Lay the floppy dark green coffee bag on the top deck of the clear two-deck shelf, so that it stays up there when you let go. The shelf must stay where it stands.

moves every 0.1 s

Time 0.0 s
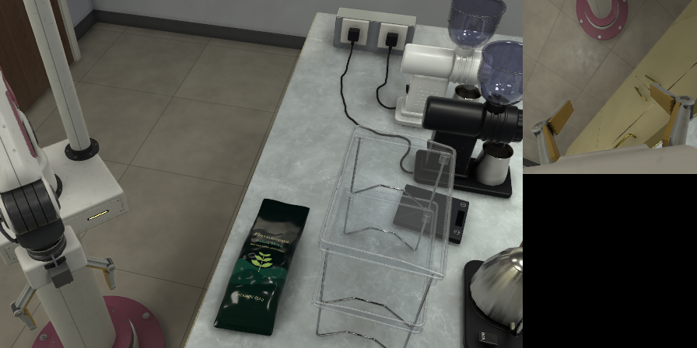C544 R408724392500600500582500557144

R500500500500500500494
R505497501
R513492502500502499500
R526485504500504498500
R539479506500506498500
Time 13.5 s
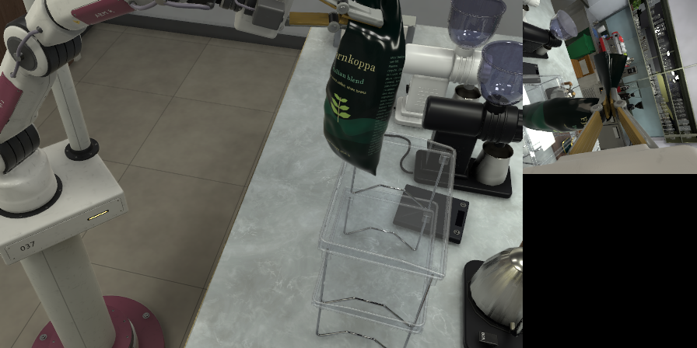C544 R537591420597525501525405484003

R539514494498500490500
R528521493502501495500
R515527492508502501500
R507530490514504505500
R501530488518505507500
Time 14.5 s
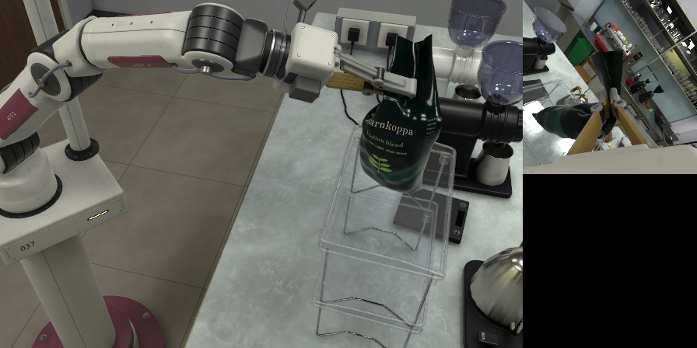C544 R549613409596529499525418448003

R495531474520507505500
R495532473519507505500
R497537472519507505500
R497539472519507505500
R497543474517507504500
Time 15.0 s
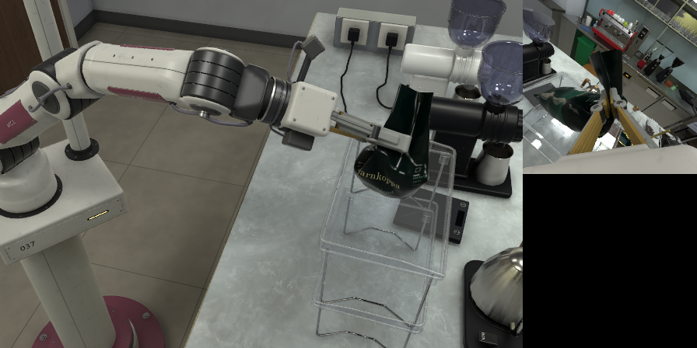C544 R547629397593537499524440424003

R498542477515506503500
R499539482511505502500
R500534486509504501500
R500526491506503501500
R500520493504502500500
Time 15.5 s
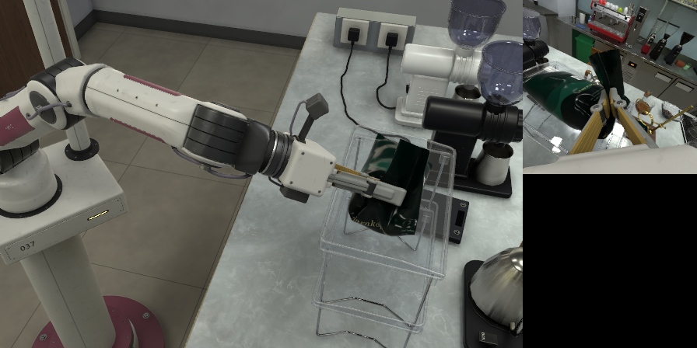C544 R547645389592540500519455413003

R500511496502501500500
hold
hold
hold
hold
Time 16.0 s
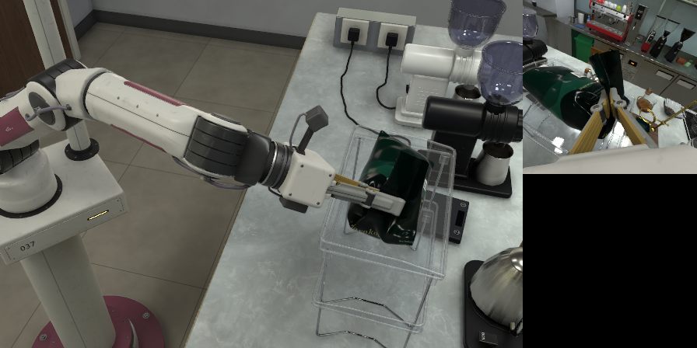C544 R547648388592540500519457412003

hold
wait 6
R500501500
R500501500500500500537
hold
hold
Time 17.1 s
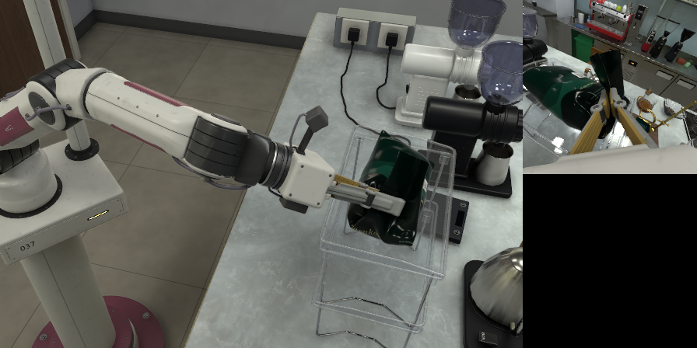C544 R547648388592540500519457412003

hold
hold
hold
hold
hold
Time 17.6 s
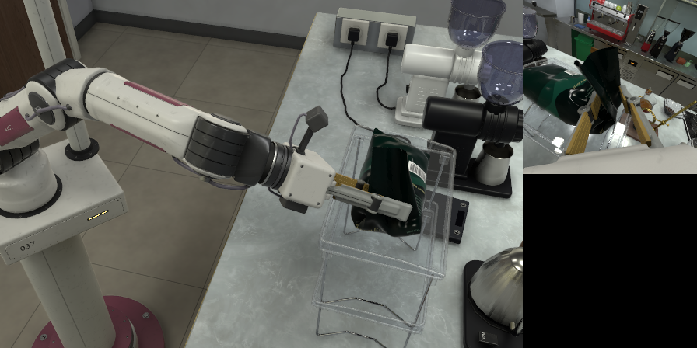C544 R547648388592540500519457412040

R499499500500500500520
R494496498
R488491496500500500522
R477484494
R469478493500500501516
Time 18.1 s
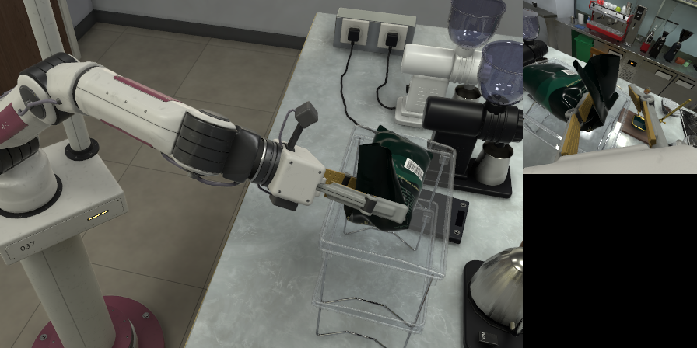C544 R541645386592540500519457412079

R460473492
R457472492
R457473494
R460476495
R468481497500500500500
